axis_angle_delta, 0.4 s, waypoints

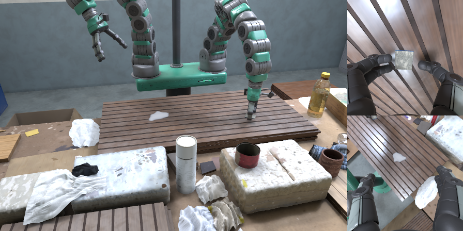R 500 -387 360, 29 44 -85, 75 -66 -8, 126, tips 0 -75 146, 12 74 147, -12 74 147. L 649 197 61, -2 1 -100, 85 -53 -3, 49, tips 0 34 130, 12 -32 131, -12 -32 131. Camera 1623 -355 661, -86 17 -49, 20 98 -1

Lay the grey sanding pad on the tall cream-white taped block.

right position: 0.0 0.0 0.0
left position: 0.0 0.0 -0.2; rotation: 0.05 -0.36 0.93 0.2; gripper: 4.9; thumb: 0.0 0.0 0.0; index: 0.0 0.0 0.0; middle: 0.0 0.0 0.0
